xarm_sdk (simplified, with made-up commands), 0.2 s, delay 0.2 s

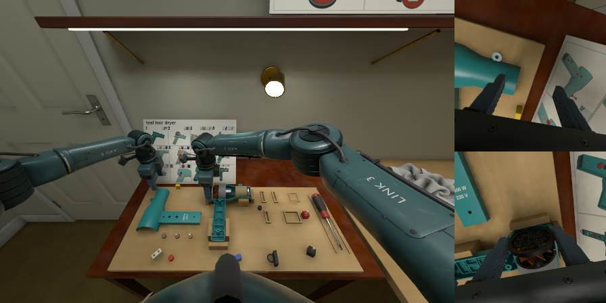R 502 73 808, 0 0 -100, 100 -1 0, 66. L 553 301 791, 0 -1 -100, 100 5 0, 70. Base. Head 0 38. Camera 116 0 1290, 79 0 -61, 0 -100 0
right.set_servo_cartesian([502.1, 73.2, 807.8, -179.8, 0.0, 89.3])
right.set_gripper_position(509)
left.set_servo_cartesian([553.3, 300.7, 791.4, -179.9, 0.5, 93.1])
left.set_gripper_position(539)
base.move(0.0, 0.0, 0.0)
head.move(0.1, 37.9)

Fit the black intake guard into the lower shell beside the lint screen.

right.set_servo_cartesian([502.1, 72.7, 797.5, -179.8, 0.0, 89.3])
right.set_gripper_position(432)
left.set_gripper_position(176)
